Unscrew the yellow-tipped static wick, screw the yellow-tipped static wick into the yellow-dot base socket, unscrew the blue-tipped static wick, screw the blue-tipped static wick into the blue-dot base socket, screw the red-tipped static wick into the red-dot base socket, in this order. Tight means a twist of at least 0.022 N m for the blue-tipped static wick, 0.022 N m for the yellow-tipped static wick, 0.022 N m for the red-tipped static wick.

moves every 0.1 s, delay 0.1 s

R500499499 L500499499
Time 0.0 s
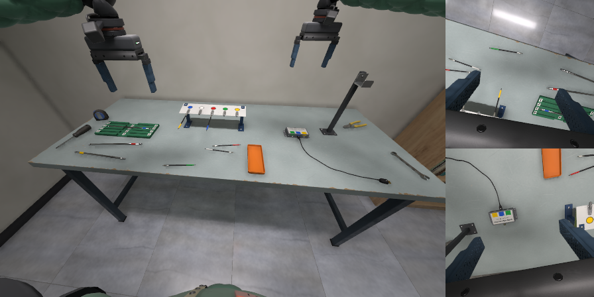C542 R582538411500600500400500505110e655500308 L434542362500600500400500505110e327509297

R500498498
hold
R501496499
R501494499e496497506 L501499498e502497505
R500492499e496494506 Le502495505
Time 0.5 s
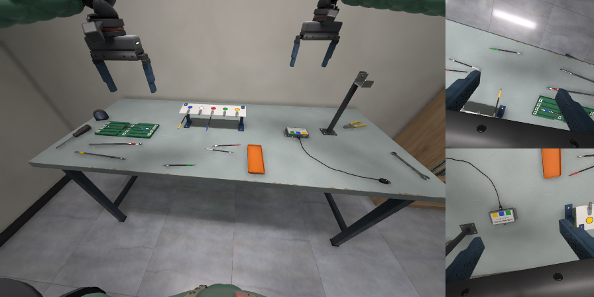C542 R582538411500600500400500505110e655500308 L434543362500600500400500505110e327510297

R500491498e496493506 Le501494505
R501491498e496494506 Le501496505
R501489499e496493506 Le501494505
R500488499e496491506 Le501493505
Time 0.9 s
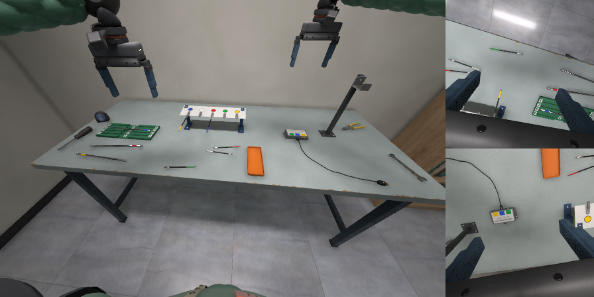C542 R582538411500600500400500505110e655500308 L434547362500600500400500505110e326511298

R500487499e496489506 Le501492506
R500485498e496488506 Le501492506
R501483498e496487506 Le501491506
R501482498e496486506 Le501490506
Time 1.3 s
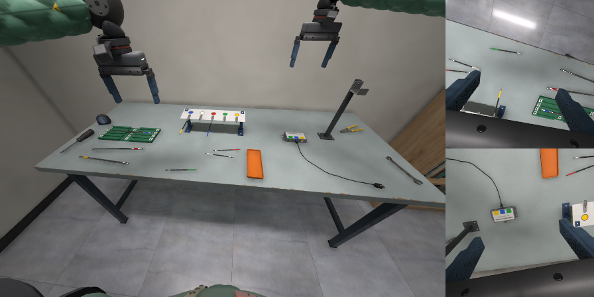C542 R582538410500600500400500505110e655500308 L434553362500600500400500505110e326513298

R500481499e496484506 Le501489506
R500481499e495483507 Le501488506
R500480499e496483507 Le501488506
R501479499e496482506 Le501487506
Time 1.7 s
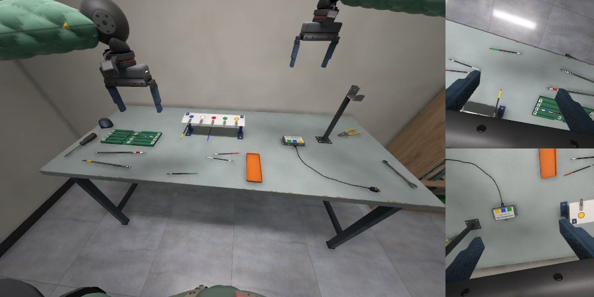C542 R582538410500600500400500505110e655501308 L434559362500600500400500505110e325516298

R501477498e496481506 Le501487506
R501477498e496481506 Le501487506
R500476498e495480507 Le501486507
R500476499e495479507 Le501486507
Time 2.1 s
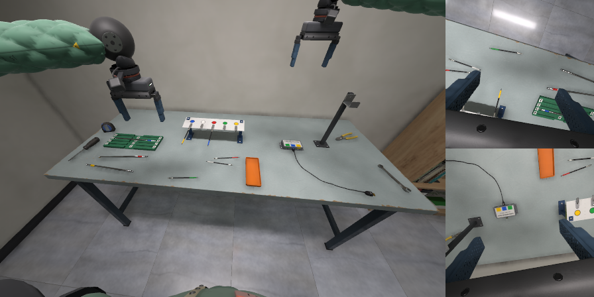C542 R582538410500600500400500505110e656500308 L434569361500600500400500505110e324519298

R500476499e495479507 Le501486507
R501474499e495478507 Le502485507
R501475498e495479506 Le502485507
R501474498e495480506 Le502486507
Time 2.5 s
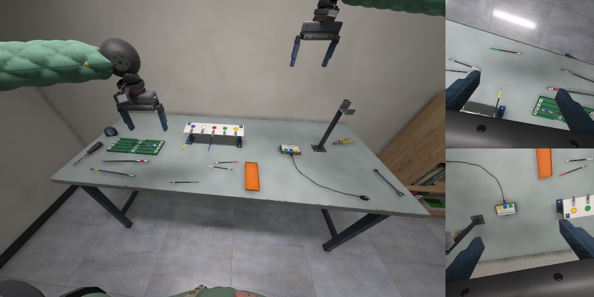C542 R582537410500600500400500505110e655500308 L434579361500600500400500505110e324522299

R500474498e495480507 Le502487507
R500476499e495481507 Le502487508
R500476499e495480507 Le502486508
R501478499e495480507 Le503485508
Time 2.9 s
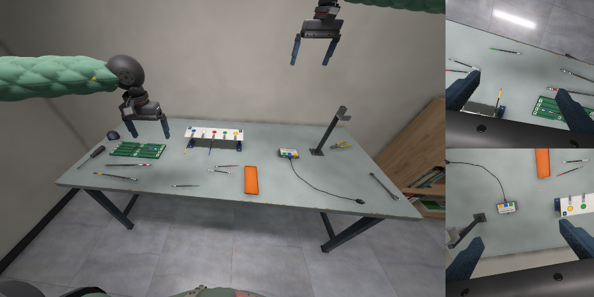C542 R582536410500600500400500505110e655500308 L434587361500600500400500505110e323526300

R501478498e495480507 Le503486508
R501477498e495480507 Le503486508
R501476498e495480507 Le503486508
R500476499e495480507 Le503485509
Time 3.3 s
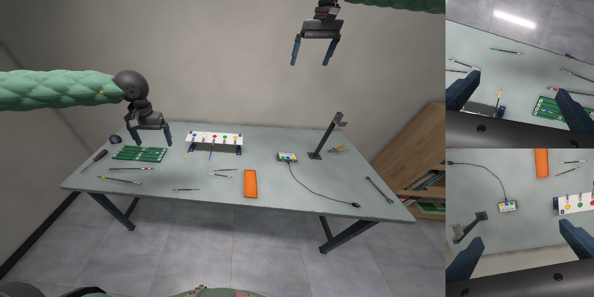C542 R582536410500600500400500505110e655500307 L434596361500600500400500505110e323529301

R500477498e495480507 Le504485509
R500477498e495481507 Le504485509
R501478498e495481507 Le504486509
R501478499e495481507 Le504487509
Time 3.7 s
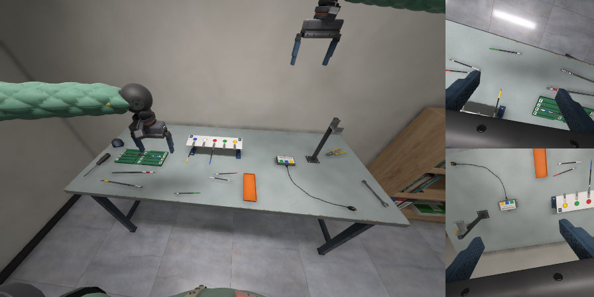C542 R582536410500600500400500505110e655500307 L434605361500600500400500505110e323531302

R501478499e495481507 Le504487509
R501478498e495482508 Le504486509
R501479498e495482507 Le504486509
R500480498e495482508 Le505486509
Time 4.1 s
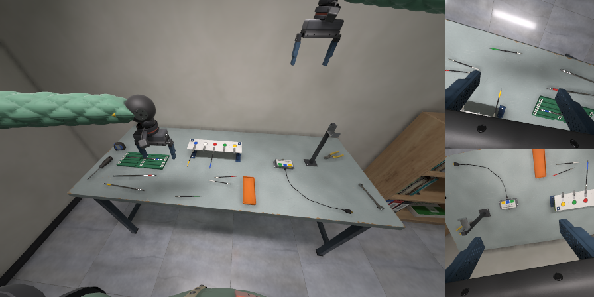C542 R582536410500600500400500505110e655500307 L434614361500600500400500505110e324534303

R500482498e495483508 Le505487510
R501483499e496483508 Le505486510
R501483499e495483507 Le505487510
R501485498e495486507 Le505490509
